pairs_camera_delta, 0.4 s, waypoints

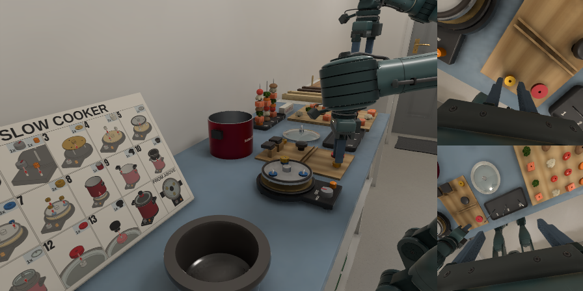R 480 -288 928, 4 92 38, 70 -30 65, 110. L 351 31 809, 4 93 37, 23 -37 90, 31. Base. Camera 399, -4 -92 -38

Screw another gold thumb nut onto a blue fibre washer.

R: position x=+0 y=+1 z=+0 | L: position x=+1 y=+16 z=+7 rotation rx=+0.1 ry=+0.3 rz=+0.0 | base forward=-1 left=+0 turn_left=+0.0
